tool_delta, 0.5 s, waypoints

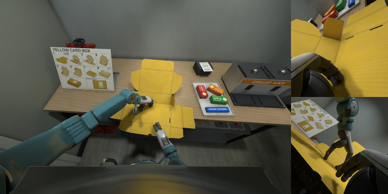R 67 664 216, -19 79 59, -24 -62 75, 52, tips 15 14 124, 21 80 125, 4 81 125. L 4 653 376, 0 100 0, -84 0 -54, 52, tips 15 -13 124, 21 -80 125, 4 -80 125. Base. Head 0 54. Camera 1430, 0 81 58, 100 0 0

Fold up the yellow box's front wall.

R498521483507499500500t500500500i500500501 L500504510498500500503t500500500i499494500m500498502
